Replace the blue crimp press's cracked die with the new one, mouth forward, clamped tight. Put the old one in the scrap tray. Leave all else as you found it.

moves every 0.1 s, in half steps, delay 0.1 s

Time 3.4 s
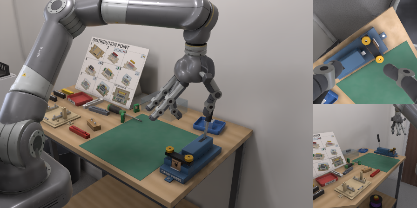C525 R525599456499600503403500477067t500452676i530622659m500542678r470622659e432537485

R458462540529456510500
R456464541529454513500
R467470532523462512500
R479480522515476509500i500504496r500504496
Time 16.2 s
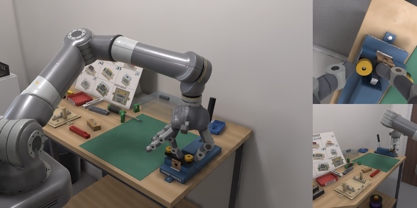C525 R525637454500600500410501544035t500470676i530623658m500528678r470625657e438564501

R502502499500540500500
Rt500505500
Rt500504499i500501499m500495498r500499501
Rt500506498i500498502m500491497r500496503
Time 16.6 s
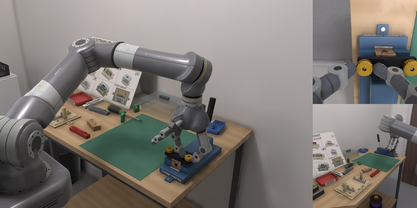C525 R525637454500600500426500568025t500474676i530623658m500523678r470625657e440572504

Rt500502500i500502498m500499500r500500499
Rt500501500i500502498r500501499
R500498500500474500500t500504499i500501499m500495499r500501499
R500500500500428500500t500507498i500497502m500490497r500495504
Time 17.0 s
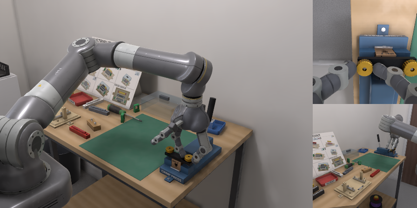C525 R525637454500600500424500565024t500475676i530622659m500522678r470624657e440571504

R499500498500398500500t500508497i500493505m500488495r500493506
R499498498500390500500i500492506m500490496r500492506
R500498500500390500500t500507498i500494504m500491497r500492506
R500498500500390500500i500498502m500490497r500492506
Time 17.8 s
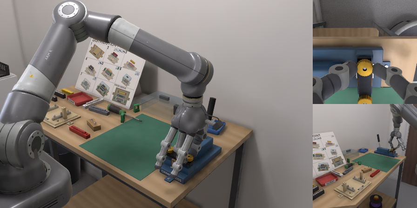C525 R525637454499600500440500420022t500476676i530609670m500521678r470607670e437540487

R500498500502390499500t500505498m500492497r500492505e499446442
R500498500499390498500t500504499i500501499m500493498r500494503
R500500500499390498500t500503499i500504497m500494498r500499500
R500498500500390500500i500506496m500495498r500505497
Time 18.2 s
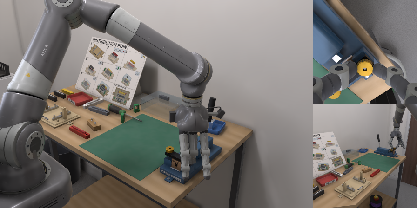C525 R525637454500600500521500402023t500476676i530606671m500522678r470599675e437528473

R500498500501390502500i500508494m500494498r500507496
R500500500500390500500t500504499i500507495m500493498
R500498500500390500500t500506498i500503498m500490497r500501500
R498498501500390500500t500507498i500501499m500489497r500496502e507482458
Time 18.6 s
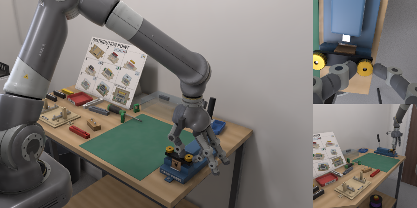C525 R525637454500600500588500453023t500476676i530610669m500522678r470605671e439520459

R500500500500390500500i500499501r500493504
R500500500500390500500t500506498m500491497
R498498501501392502500t500504499i500497502m500493498
R498498501501394502500t500503499i500500499m500494498r500501499
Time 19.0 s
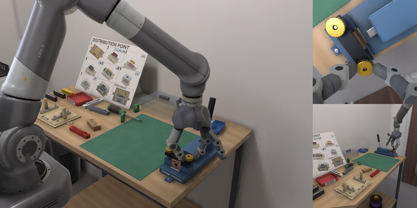C525 R525637454500600500593500536022t500476676i530610669m500522678r470599675e441516450

R500500500500394500500t500502499i500503498m500496498r500506496
R500500500500396500500i500504497m500496499r500510494
R498498501500396500500i500502498r500512493e503496482
R498498501500398500500t500505499i500504497m500493498
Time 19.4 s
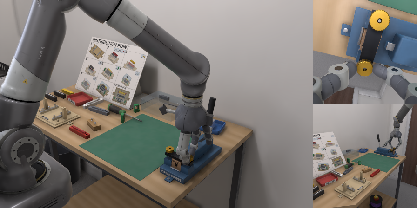C525 R525637454500600500538500593024t500475676i530612667m500522678r470605671e443514443

R499500498500400500500t500508498i500499501m500489496r500501500
R500500500500400500500i500493504m500488496r500493504
R500498500500400500500t500507498i500493505m500490497r500492505
R500498500500400500500t500505499i500495503m500493498r500492505
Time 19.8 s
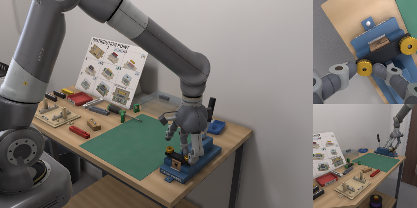C525 R525637454500600500461500592022t500476676i530609669m500521678r470607670e444514439

R500500500500400500500t500504499i500496502m500495499r500496502
R500500500500430500500t500502499i500498501m500498499r500499500
R500500500500474500500t500500499i500502499m500500499r500503498
R500500500500526500500t500498500i500503498m500501500
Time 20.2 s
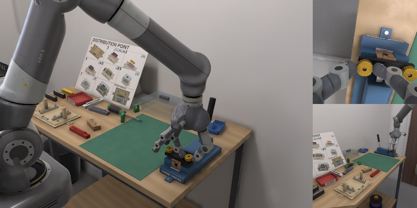C525 R525637454500600500416500555023t500475676i530604672m500522678r470601673e445513435

R500500500500572500500t500497500m500502500
R500500500500596500500t500496500m500504500e494502521
R500500500500602500500t500496500m500504500
R498500501500602500500i500502499r500502499
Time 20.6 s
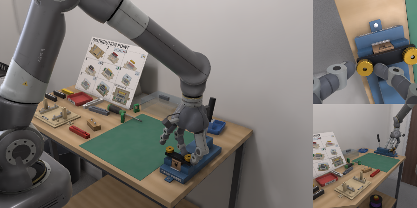C525 R525637454500600500448500585028t500473676i530607670m500524678r470605671e444514438

R500500500500600500500i500509494r500511493
R500500500500600500500i500513491m500501500r500514491
R500500500500602500500i500513490r500514490e493504526
R500500500500604500500i500509493r500510492
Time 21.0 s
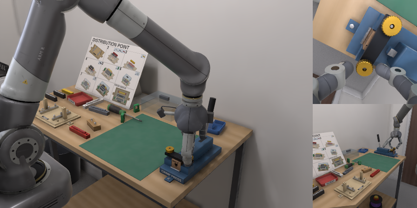C525 R525637454500600500523500597034t500470676i530615665m500527678r470613666e443514441

R500500500500606500500i500505495r500507494
R499500498500606500500
R499498498500606500500i500502498
R500500500500608500500e491512536
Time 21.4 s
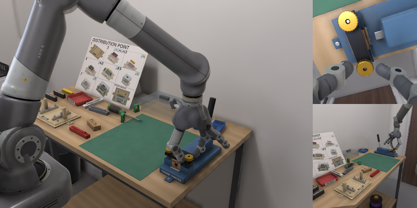C525 R525637454500600500592500540034t500470676i530623658m500527678r470624658e441515447

R500500500500610500500
R498500501500610500500
R500500500500610500500
R500502500500610500500e492524553
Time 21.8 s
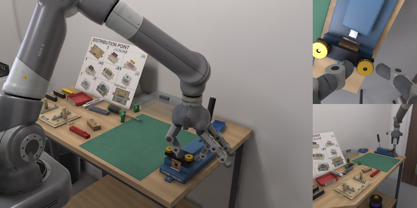C525 R525636454500600500594500466034t500470676i530625657m500527678r470624657e439518456

R500500500500610500500
R500500500500610500500
R500500500500610500500
R500502500500610500500e493546568
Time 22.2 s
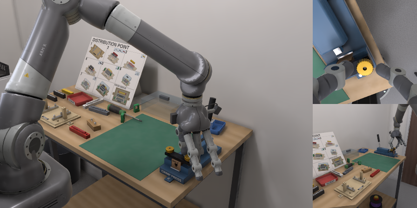C525 R525636453500600500525500403034t500470676i530625657m500527678r470624657e437524468

R500502500500608500500
R500500500500608500500
R500500500500610500500
R500500500500610500500
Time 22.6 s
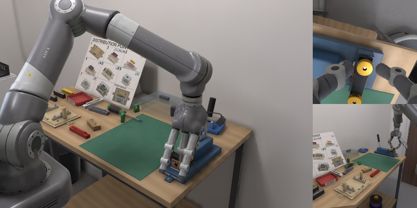C525 R525636454500600500443500418034t500470676i530625657m500527678r470624657e436535482

R500502500500608500500
R502502499501610502500
R500500500501610502500
R500500500500610500500
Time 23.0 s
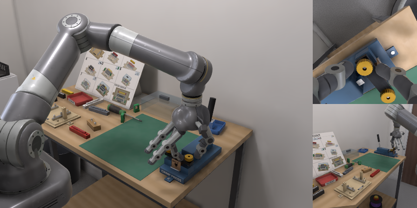C525 R525636454500600500401500490034t500470676i530625657m500527678r470624657e436551495

R499502498500610500500
R502502499501604502500t500504500m500497500
R502500499501566502500t500506500m500495500
R499500498500522500500m500495500
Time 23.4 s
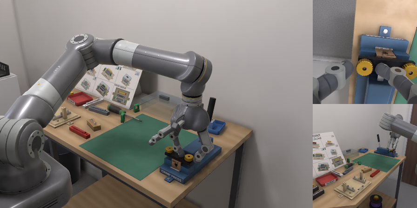C525 R525637454500600500423500564032t500471676i530625657m500526678r470624657e439568503

R499500498500502500500t500503499i500499501m500497499
Rt500505498i500495504m500492497r500496504
R500500500t500508497i500493506m500489496r500493506
Ri500493506m500489497r500493506
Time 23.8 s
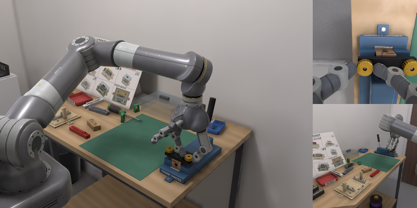C525 R525637454500600500426500567024t500475676i530624658m500522678r470624658e440570503

R500498500500494500500i500492506r500492506
R500498500500458500500i500492506r500492506
R500500500500414500500t500507498i500492506m500490497r500492506
R499500498500392500500i500492505r500492505
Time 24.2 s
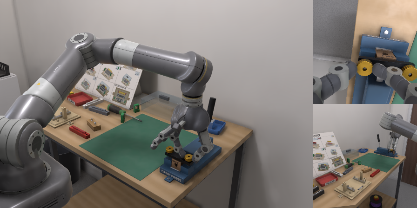C525 R525637454500600500412500548022t500476675i530613666m500521677r470613666e439567502

R500498500500390500500i500492505r500492505
R500498500500390500500i500492505r500494504
R500498500500390500500i500492505r500493504
R500498500499390498500i500492504
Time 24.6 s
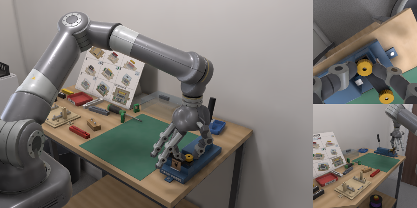C525 R525637454500600500407500465022t500476675i530604672m500521677r470605672e437550494

R500500500499390498500i500495502r500497501
R500500500500390500500i500497501r500498501
R500498500500390500500i500496501r500497501
R500498500500390500500e500450440
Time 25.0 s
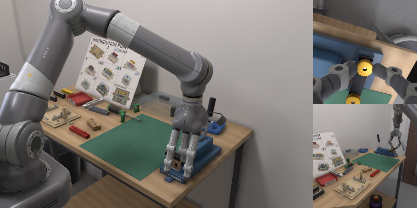C525 R525637454500600500466500406022t500476675i530598675m500521678r470600674e436535481

R498500501500390500500
R500500500500390500500r500497501
R500498500500390500500
R498498501500390500500
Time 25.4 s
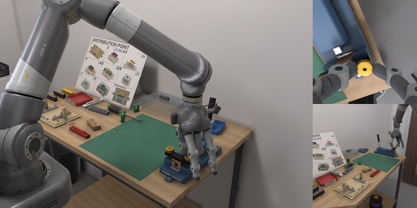C525 R525637454500600500549500413022t500476675i530594676m500521678r470596676e437524467

R498500501501390502500
R500500500501390502500e510480456
R500500500500390500500
R498500501500390500500
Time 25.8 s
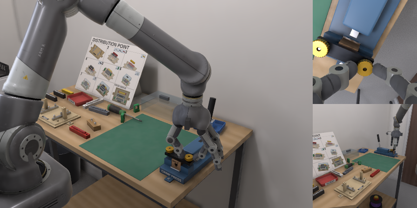C525 R525636454500600500598500481022t500476675i530594676m500522678r470595676e440518455

R500498500500390500500
R500500500500392500500
R500500500500394500500
R500498500500396500500e505496481
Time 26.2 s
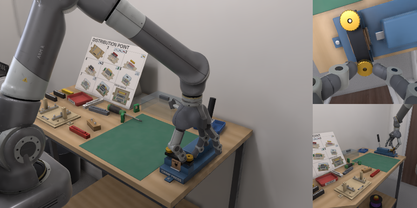C525 R525636454500600500579500561022t500476675i530594676m500521678r470595676e441515446

R500500500501396502500
R498500501500396500500
R500500500500398500500
R500500500500400500500
